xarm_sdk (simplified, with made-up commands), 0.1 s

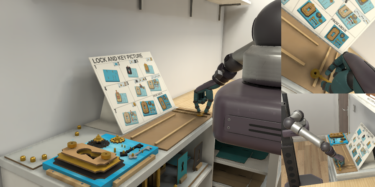R 388 -489 33, 0 0 -100, 100 0 0, 7, tips 15 31 125, 15 62 126, 6 43 74, -10 40 66, -21 39 60. Base. Camera 7 582 346, 53 -82 -22, -84 -55 0
arm.set_servo_cartesian([388.3, -488.8, 32.7, 180.0, -0.1, 89.8])
arm.set_gripper_position(60)
arm.move_thumb(15.0, 31.1, 124.7)
arm.move_index(15.4, 62.5, 125.6)
arm.move_middle(6.1, 43.2, 74.1)
arm.move_ring(-10.1, 40.1, 66.2)
arm.move_little(-21.5, 38.6, 59.5)
base.move(0.0, 0.0, 0.0)

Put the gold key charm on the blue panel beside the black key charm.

arm.set_servo_cartesian([387.7, -489.2, 23.4, 180.0, -0.1, 89.8])
arm.set_gripper_position(0)
arm.move_thumb(15.0, 38.1, 124.7)
arm.move_index(15.4, 57.5, 125.6)
arm.move_middle(5.7, 43.5, 74.2)
arm.move_ring(-10.1, 40.3, 65.9)
arm.move_little(-21.0, 38.9, 59.4)
